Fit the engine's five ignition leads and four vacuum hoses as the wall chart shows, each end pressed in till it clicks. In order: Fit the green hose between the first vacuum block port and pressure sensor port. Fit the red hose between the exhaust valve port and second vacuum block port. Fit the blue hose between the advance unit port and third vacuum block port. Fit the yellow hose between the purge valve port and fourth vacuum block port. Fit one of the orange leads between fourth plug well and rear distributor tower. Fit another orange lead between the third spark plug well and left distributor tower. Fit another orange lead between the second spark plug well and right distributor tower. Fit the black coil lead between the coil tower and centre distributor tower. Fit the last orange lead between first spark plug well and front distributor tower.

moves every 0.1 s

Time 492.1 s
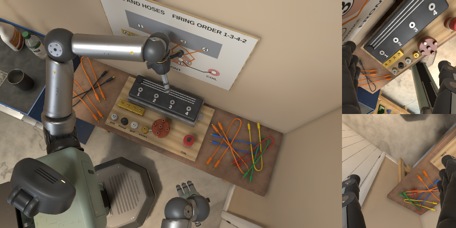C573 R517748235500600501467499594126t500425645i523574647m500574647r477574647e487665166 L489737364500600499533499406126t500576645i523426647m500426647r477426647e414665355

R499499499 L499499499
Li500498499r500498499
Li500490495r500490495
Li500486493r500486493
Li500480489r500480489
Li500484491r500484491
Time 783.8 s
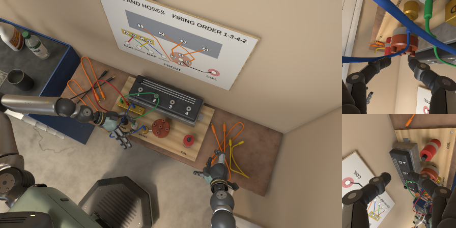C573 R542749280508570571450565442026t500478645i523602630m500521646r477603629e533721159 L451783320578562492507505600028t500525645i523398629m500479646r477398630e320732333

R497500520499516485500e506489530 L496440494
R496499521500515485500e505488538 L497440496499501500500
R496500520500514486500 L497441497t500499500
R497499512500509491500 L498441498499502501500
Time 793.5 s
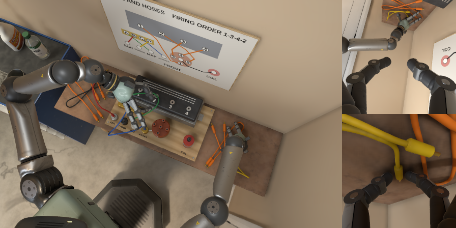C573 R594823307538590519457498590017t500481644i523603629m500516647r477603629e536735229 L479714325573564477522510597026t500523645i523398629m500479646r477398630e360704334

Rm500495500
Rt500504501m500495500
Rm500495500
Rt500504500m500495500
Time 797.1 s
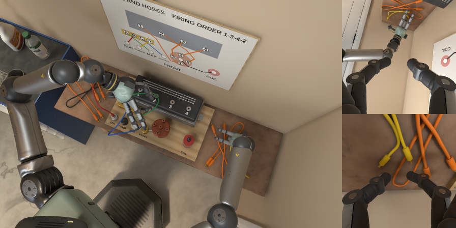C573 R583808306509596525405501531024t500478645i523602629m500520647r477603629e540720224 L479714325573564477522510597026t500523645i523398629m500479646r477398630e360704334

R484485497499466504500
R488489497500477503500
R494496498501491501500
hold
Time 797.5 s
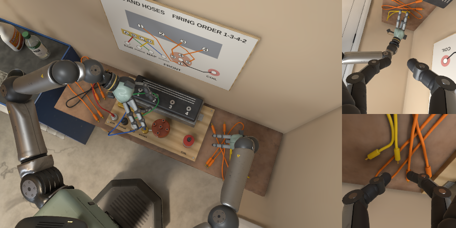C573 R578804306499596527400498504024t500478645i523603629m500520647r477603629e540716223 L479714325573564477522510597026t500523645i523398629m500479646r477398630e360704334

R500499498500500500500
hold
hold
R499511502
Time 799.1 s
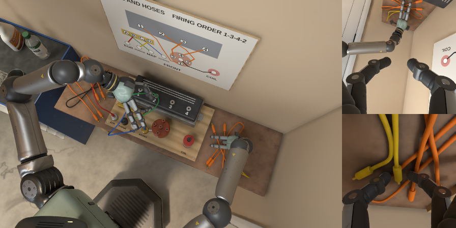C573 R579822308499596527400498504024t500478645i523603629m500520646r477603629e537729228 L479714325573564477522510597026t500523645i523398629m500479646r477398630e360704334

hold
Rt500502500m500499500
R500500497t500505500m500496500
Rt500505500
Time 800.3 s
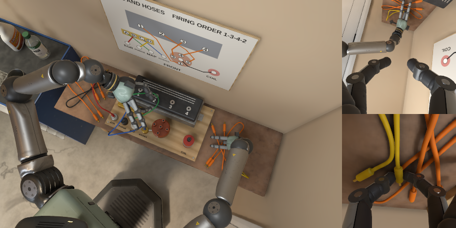C573 R579823308499596527400498504008t500487645i523600631m500512646r477600631e538729227 L479714325573564477522510597026t500523645i523398629m500479646r477398630e360704334

Rt500516493i500494505m500478489r500494505
Ri500494505r500494505
Ri500494505r500494505
Ri500493505r500493505
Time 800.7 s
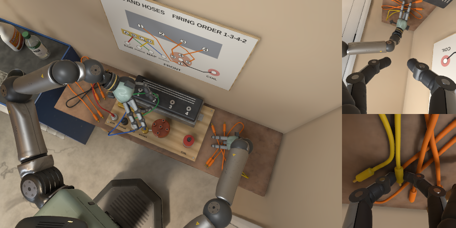C573 R579823308499596527400498504007t500488644i523594637m500512646r477594637e538729227 L479714325573564477522510597026t500523645i523398629m500479646r477398630e360704334

Ri500493504m500477489r500493505
R499498498t500519491i500494504m500470484r500496503
R499496498t500520490i500493504m500470483r500496503
R499493498i500493504r500498501
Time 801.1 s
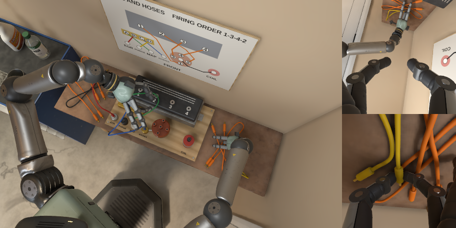C573 R579822308499596527400498504006t500488644i523586642m500512646r477588641e538729227 L479714325573564477522510597026t500523645i523398629m500479646r477398630e360704334

R499491498i500495503r500499500
R500491498i500496502r500501499 L508506496503501496500
R499490498 L520515492507502489500
R499483499 L531524488511502482500
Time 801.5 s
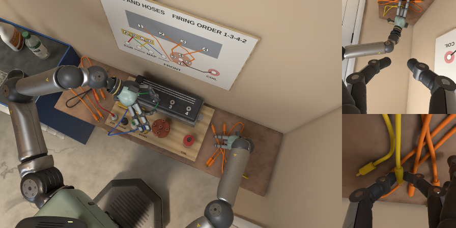C573 R579818308499596527400498504006t500488644i523581644m500512646r477584643e538726226 L485719323579558480524501597026t500523645i523398629m500479646r477398630e359707335

R499474499 L536527487515502477500
R498464496501500501500i500499500 L536529486518502474500
R495456494502501501500 L535528485520501473500
R492451491505506505500i500498500 L534526485521499473500e508533505
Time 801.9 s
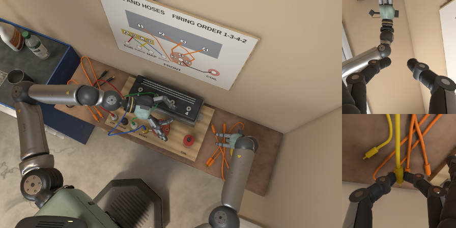C573 R577801307498595530400496505006t500488644i523579645m500512646r477584643e541717222 L501730318595529489521467592026t500523645i523398629m500479646r477398630e358721337

R488449488509511510500e518476461 L533526486522496474500
R486449485511514513500 L532526486522494475500
R484448485513515516500 L532526486522493476500
R483449484514516519500 L533528487522491476500
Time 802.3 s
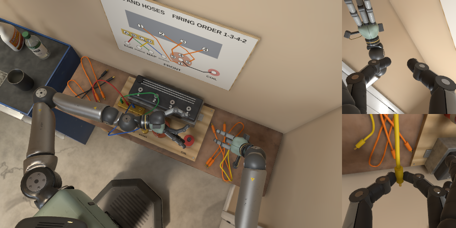C573 R571779302488587547406474524006t500488644i523578645m500512646r477584643e549709201 L515740313600495501496436577026t500523645i523398629m500479646r477398630e368738339

R482448484514516521500 L535528488522488477500
R481448484513515522500 L538530486522486478500
R481449484513514523500 L541529484522484478500
R481452485511512521500 L542526481520484480500
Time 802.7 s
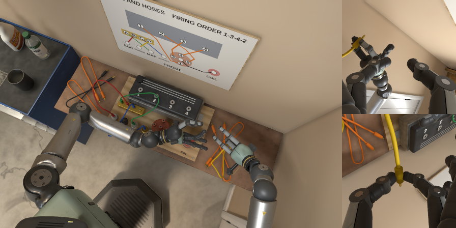C573 R563757296475570567427441534006t500488644i523578645m500512646r477584643e554713178 L532752308591461514460423549026t500523645i523398629m500479646r477398630e395765331

R483456486509509519500e501506470 L543522478516485483500
R485462489506506515500 L534507477510490489500
R486468491504504511500 L524492477
R489479495503502506500 L512487486
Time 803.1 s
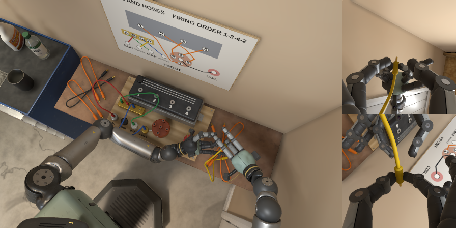C573 R557742291469558575443425534006t500488644i523578645m500512646r477584643e555714166 L546753299583448519445424535026t500523645i523398629m500479646r477398630e418778316

R494491499 L503493495
L499498499500500500500
hold
hold
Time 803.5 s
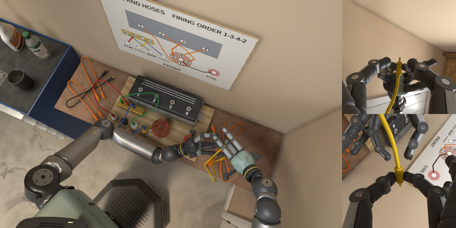C573 R557741291469557576444425534006t500488644i523578645m500512646r477584643e554715165 L546752298583448519445424535026t500523645i523398629m500479646r477398630e419778315

hold
hold
R497499501 L498499499
hold
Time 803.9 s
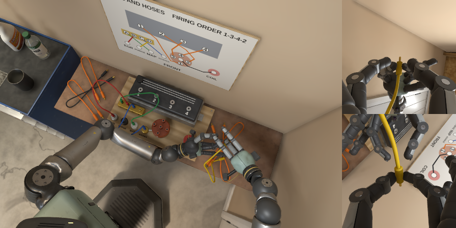C573 R557741291469557576444425534006t500488644i523578645m500512646r477584643e554715165 L546752298583448519445424535026t500523645i523398629m500479646r477398630e419778315

hold
hold
hold
hold
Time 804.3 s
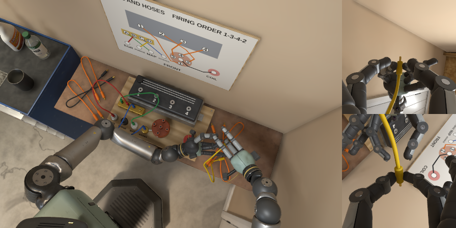C573 R557741291469557576444425534006t500488644i523578645m500512646r477584643e555715166 L546752298583448519445424535026t500523645i523398629m500479646r477398630e419778315

hold
L504489492499498500500
L510480484498497501500e520495492
L513477481497497501500
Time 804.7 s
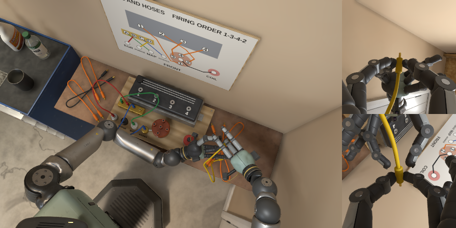C573 R557741291469557576444425534006t500488644i523578645m500512646r477584643e555715166 L549747294583449522445424534026t500523645i523398629m500479646r477398630e423777314

L513479482498497501500
L511481485499497501500
L509483487
L507487492500501500500
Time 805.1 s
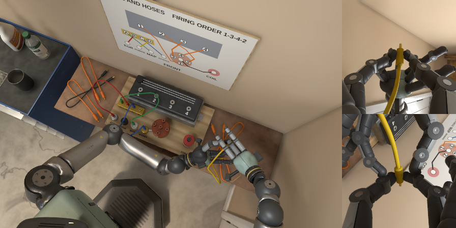C573 R559739291469556577444424534006t500488644i523578645m500512646r477584643e554715165 L553742289583451527444424534033t500526645i523398629m500475647r477398630e430776309

Lt500496500m500505500
Lt500495500
L504492497t500494500m500506500
Lm500507499
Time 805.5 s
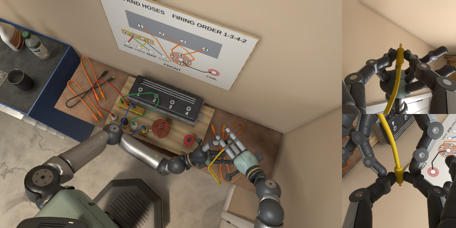C573 R559739291469557576444424534006t500488644i523578645m500512646r477584643e554714165 L553742289583451527444424534033t500526645i523398629m500476647r477398630e430776309

L504492497t500493499
L504491498t500495499m500503499r500499499
L506490498501501499500t500493499m500502499
L507489499
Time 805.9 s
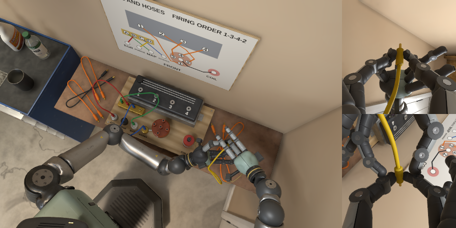C573 R559739291469556577444424534006t500488644i523578645m500512646r477584643e554714165 L553742289583450527444425534033t500525645i523398629m500475646r477399631e431776309

R488508503 L506490498t500494500m500501500
Lm500500501
hold
Lt500494500m500500501
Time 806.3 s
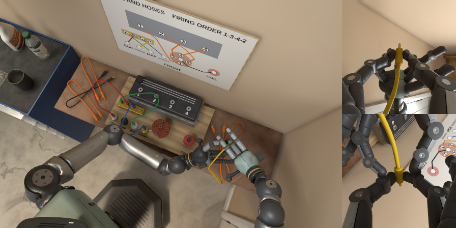C573 R559739291469556577445424534006t500488644i523578645m500512646r477584643e554714165 L553741289582450527444425534033t500524645i523398629m500474646r477399631e431776309

hold
hold
Lt500494499
hold
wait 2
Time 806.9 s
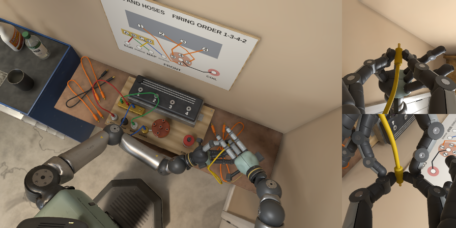C573 R559739291469556577445424534006t500488644i523578645m500512646r477584643e554714165 L553741289582450527444425534033t500523645i523398629m500473646r477399631e431776309

Lt500494500m500501500
Lm500501500
Lt500498500
Lt500494498i500502502m500509498r500499499
Lt500497499i500499500m500499500r500498498
Lt500494500
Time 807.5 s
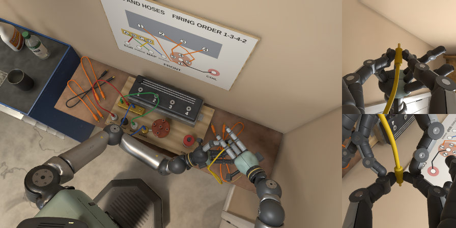C573 R559739291469556577445424534006t500488644i523578645m500512646r477584643e554714165 L553741289582450527443425534033t500524645i523398630m500473646r477400631e431776309

Lt500495500
Lm500498501
Lt500495500
hold
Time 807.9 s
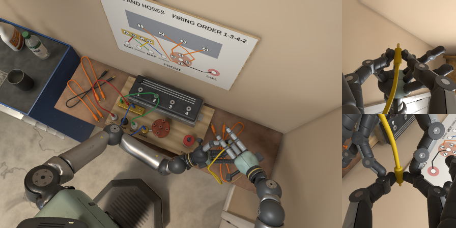C573 R559739291469556577445424534006t500488644i523578645m500511646r477584643e554714165 L553741289582450527443425534034t500522645i523398630m500471646r477400631e431776309

hold
Lt500495500
hold
Lt500495500m500499501
L506492497501501501500t500494498i500500499m500507499r500498498
Lt500478490i500502502m500532488r500501500
Lt500472486i500504503m500540482r500503502
Lt500476490i500504503m500532488r500503503
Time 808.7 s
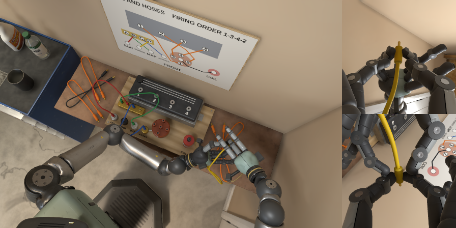C573 R558740291468557576445424534006t500488644i523578645m500512646r477584643e554715166 L554740288582450526444425534005t500512641i523401633m500489640r477403634e431776308

Lt500484494m500517494r500501501
Lt500486496i500505504m500512497r500500499
Lt500510506i500494495m500486509r500493494
Lt500507505m500489508
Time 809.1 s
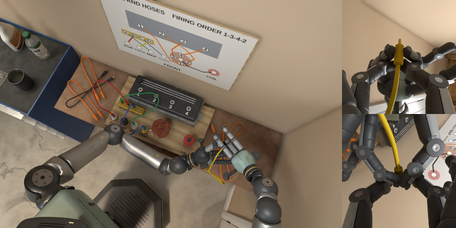C573 R557741292469557576444425534006t500488644i523578645m500512646r477584643e554715166 L555740288583451526444424534000t500508641i523404635m500495640r477404635e432775309

Lt500503504m500492507r500493494
Lt500498502m500495505
Lt500497501m500496504
Lt500496500m500497503
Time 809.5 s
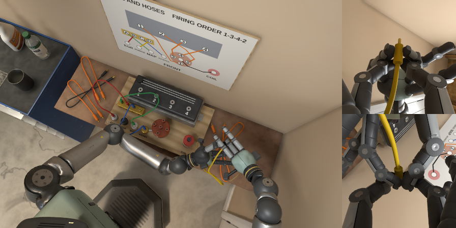C573 R557741292469557576443425534006t500488644i523578645m500512646r477584643e554715166 L555740288583451526445424534000t500510645i523398630m500494643r477398629e432775309

Lt500495500m500498503
Lt500495500m500499503
Lt500496500m500497503
Lt500505499m500492502
Lt500509499m500487502
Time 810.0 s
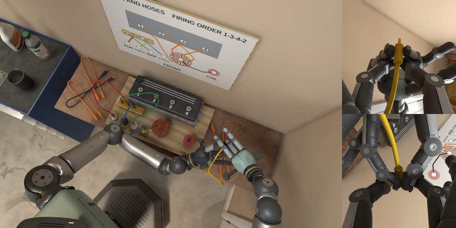C573 R557741292469557576443425534006t500488644i523578645m500512646r477584643e554715166 L555740288583451526445424534000t500510646i523398630m500494645r477397629e432775309

Lt500512499m500481502
L500498502t500514499m500475502
Lt500515500m500472503
Lt500516501m500470505
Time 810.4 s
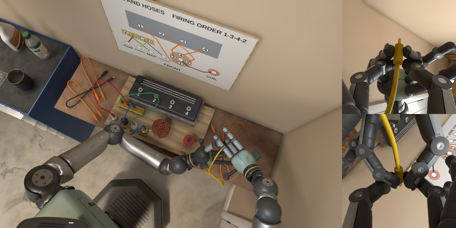C573 R557741292469557576443425534007t500488644i523578645m500512646r477584643e554715166 L555739288583451526445424534005t500514642i523398630m500492641r477397629e432775309

Lt500518502m500468506
Lt500519503m500466507
Lt500521504m500463507
Lt500522505m500461507
L499499501t500523505m500458507
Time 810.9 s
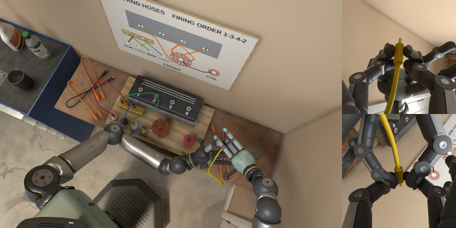C573 R557741292469557576443425534008t500487644i523578645m500513646r477585643e554715166 L555740288583451526445424534009t500516641i523398630m500490641r477397629e432775309

Ri500500501 L498499501t500525505m500455506
L496501502t500526505m500453506
L494505506t500527505m500452505
L490510511t500528505m500451504
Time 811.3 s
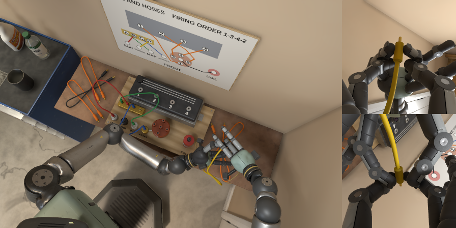C573 R557742292469558575443425534008t500487644i523578645m500513646r477585643e555715166 L553740288583450525445424534014t500518642i523398630m500486644r477397629e431775309

L487516516t500529504m500449503
L485519521t500530504m500450502
L486519524m500458500
L490511512t500498501m500516500
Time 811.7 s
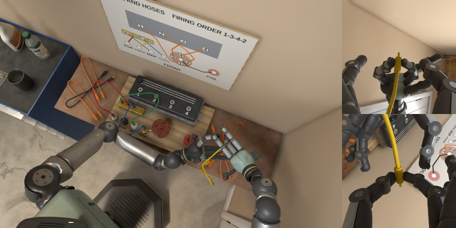C573 R556741292469558576444425534006t500488644i523578645m500512646r477585643e554715166 L548748295583451526444424534089t500545647i523398630m500438647r477397629e424778312

L494506505t500483499m500535500
Lt500480498m500536499e501498501
Lt500485498m500522498
hold
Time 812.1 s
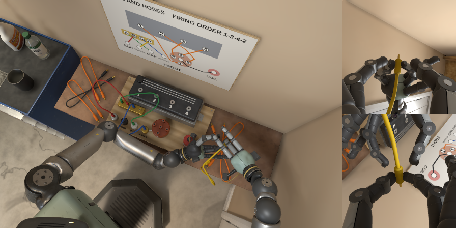C573 R557741291469557576444425534006t500488644i523578645m500512646r477585643e554715166 L548749296583450526444424534034t500527646i523398630m500475647r477397629e423777313

Lt500496499
hold
hold
L498499501
hold
